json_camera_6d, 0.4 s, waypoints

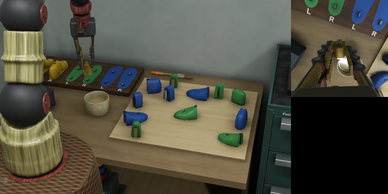R -229 -134 1887, 2 85 53, 100 -6 5, 26. Base. Camera 1822, -2 -85 -53
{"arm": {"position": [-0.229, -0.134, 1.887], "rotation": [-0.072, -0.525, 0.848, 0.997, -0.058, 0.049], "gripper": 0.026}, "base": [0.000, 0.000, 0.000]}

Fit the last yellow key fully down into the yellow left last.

{"arm": {"position": [-0.357, -0.198, 1.978], "rotation": [0.167, -0.528, 0.832, 0.986, 0.072, -0.152], "gripper": 0.001}, "base": [0.000, 0.000, 0.000]}
